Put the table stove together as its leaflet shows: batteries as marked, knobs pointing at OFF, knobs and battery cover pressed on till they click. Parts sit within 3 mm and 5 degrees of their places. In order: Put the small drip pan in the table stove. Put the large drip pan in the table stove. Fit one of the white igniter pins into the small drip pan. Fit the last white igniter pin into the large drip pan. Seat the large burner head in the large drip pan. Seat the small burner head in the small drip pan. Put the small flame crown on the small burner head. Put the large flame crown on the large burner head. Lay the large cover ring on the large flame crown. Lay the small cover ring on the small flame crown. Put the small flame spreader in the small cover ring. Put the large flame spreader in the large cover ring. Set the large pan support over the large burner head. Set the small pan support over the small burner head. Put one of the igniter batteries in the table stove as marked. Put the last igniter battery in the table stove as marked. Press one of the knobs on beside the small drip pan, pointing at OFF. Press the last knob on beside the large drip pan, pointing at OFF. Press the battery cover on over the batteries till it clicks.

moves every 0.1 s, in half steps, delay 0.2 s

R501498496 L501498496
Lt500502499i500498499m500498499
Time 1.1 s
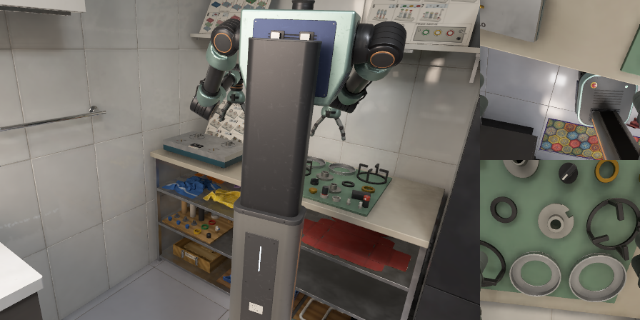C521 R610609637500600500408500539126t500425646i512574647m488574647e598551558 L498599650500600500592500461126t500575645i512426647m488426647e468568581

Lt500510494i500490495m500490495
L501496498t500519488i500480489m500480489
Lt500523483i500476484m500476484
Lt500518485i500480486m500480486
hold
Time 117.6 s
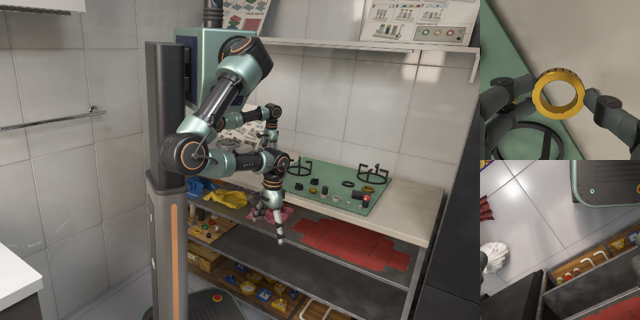C521 R530647485500600500457500590126t500425646i512574647m488574647e468570438 L541644655500600500456500590040t500528645i512472646m488472646e473592618

L421476579
L422474581500502500500
L423474580
L423474580
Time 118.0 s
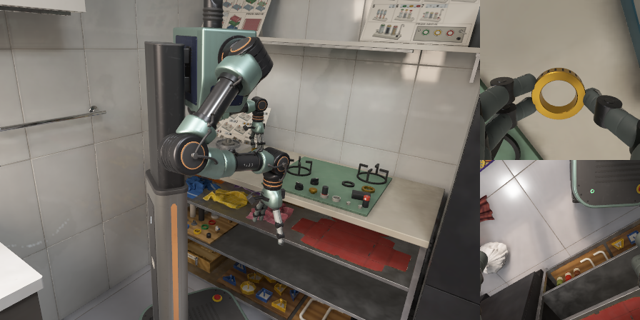C521 R530647485500600500457500590126t500425646i512574647m488574647e468570438 L525639672500600500456500590040t500528645i512472646m488472646e457587633

L426474579
L426476579
L425480581
L425484584502502501500
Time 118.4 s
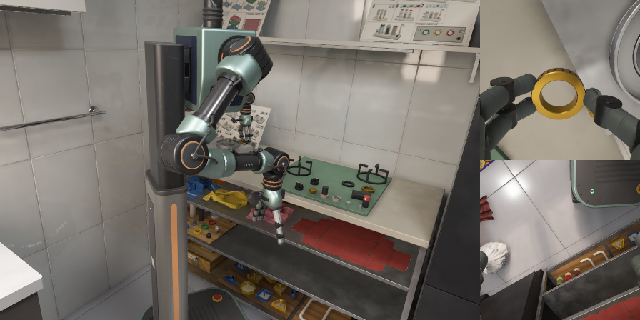C521 R529647485500600500457500590126t500425646i512574647m488574647e468570438 L510634689500600500457500590040t500528645i512472646m488472646e443574647

L430490580
L439498569
L453508550
L471514528
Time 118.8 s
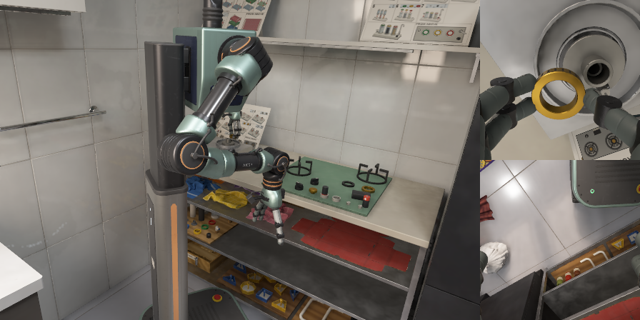C521 R529647485500600500457500590126t500425646i512574647m488574647e468570438 L495632706500600500458500591040t500528645i512472646m488472646e435562656

L488512513
hold
hold
hold
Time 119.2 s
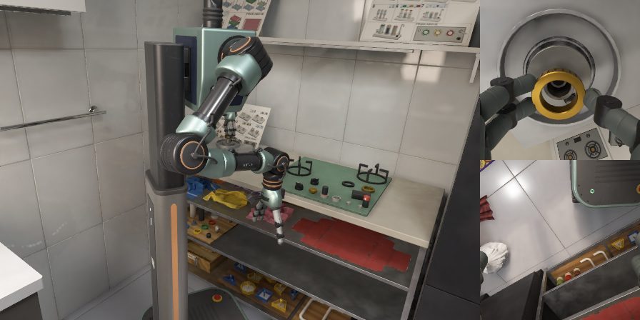C521 R529647485500600500457500590126t500425646i512574647m488574647e468570438 L490635712500600500458500591040t500528645i512472646m488472646e435560657

hold
hold
L502496494
hold
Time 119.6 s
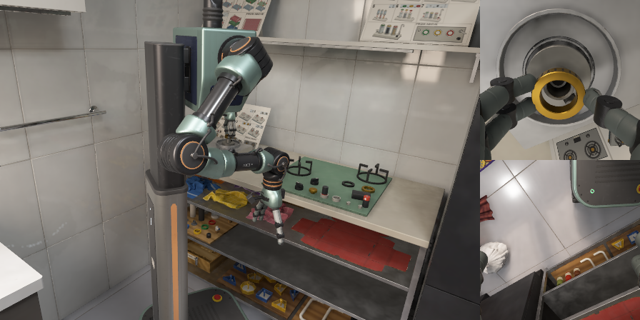C521 R529647485500600500457500590126t500425646i512574647m488574647e468570438 L490635712500600500458500591040t500528645i512472646m488472646e435560657

hold
hold
L496500499
L493502500
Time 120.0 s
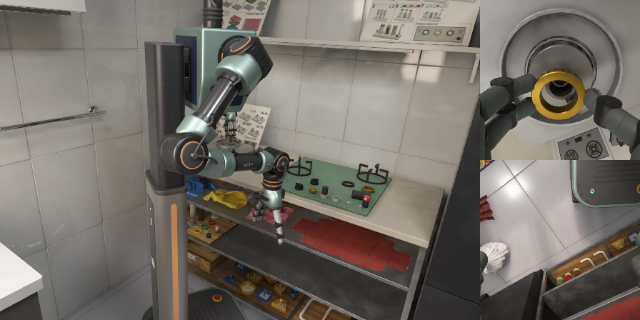C521 R529647485500600500457500590126t500425646i512574647m488574647e468570438 L490634711500600500458500591040t500528645i512472646m488472646e434560657

hold
hold
hold
L501500498
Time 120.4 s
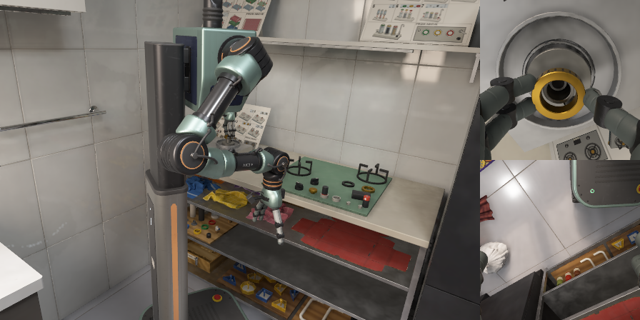C521 R529647485500600500457500591126t500425646i512574647m488574647e468570438 L489635712500600500458500591040t500528645i512472646m488472646e434560657

L501502498
L501504498
L501506498
L501508498
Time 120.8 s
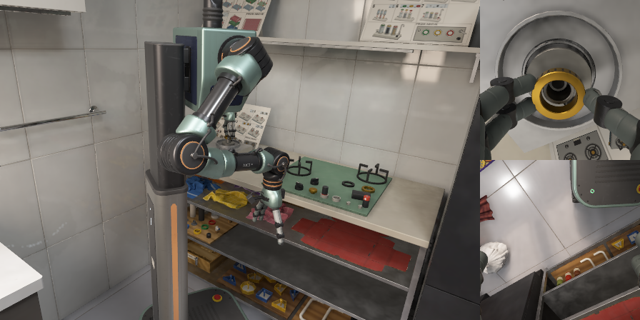C521 R529647485500600500457500590126t500425646i512574647m488574647e468570438 L489636712500600500458500591040t500528645i512472646m488472646e435561656

L500508497
L500508497
L500508497
L501508498
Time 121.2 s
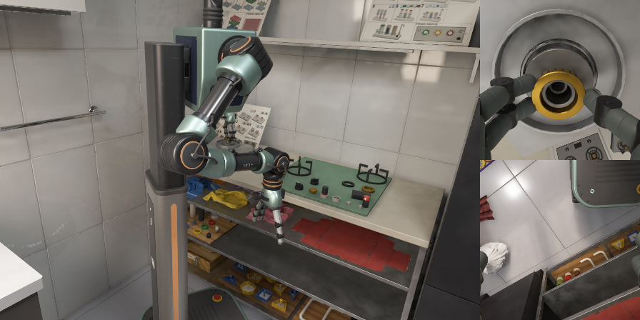C521 R529647485500600500457500590126t500425646i512574647m488574647e468570438 L489638712500600500458500591040t500528645i512472646m488472646e436562656

L501508498
L500508497
L498508499
L498508499
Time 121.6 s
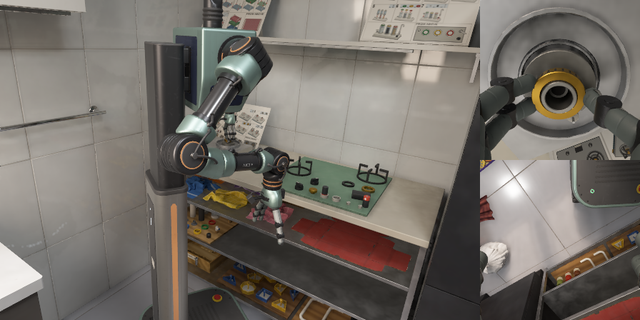C521 R529647485500600500457500590126t500425646i512574647m488574647e468570438 L490640712500600500458500591040t500528645i512472646m488472646e437564655

hold
L500498497
hold
hold
